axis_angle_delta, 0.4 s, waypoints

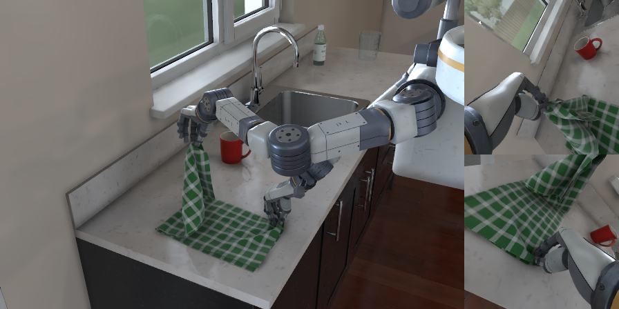R 380 123 926, 0 1 -100, 100 6 0, 0, tips 14 38 124, 21 52 125, 8 51 126, -13 47 122, -27 49 109. L 610 167 1154, 31 1 -95, -70 68 -22, 0, tips 16 -35 124, 21 -49 125, 8 -48 125, -12 -47 122, -28 -49 110. Camera -48 1151 1749, 43 -77 -48, -88 -47 -2

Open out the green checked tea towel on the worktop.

right position: 0.0 -0.2 -0.3; rotation: -0.92 0.30 -0.27 0.3; thumb: 0.7 3.8 -2.1; index: -0.2 -2.1 -1.1; middle: -0.4 -1.3 -0.7; ring: 0.0 0.0 0.0; little: 0.0 0.0 0.0
left position: 0.0 0.0 0.0; thumb: 0.4 -3.8 -2.0; index: -0.3 2.3 -1.2; middle: -0.3 1.0 -0.6; ring: 0.0 0.0 0.0; little: 0.0 0.0 0.0
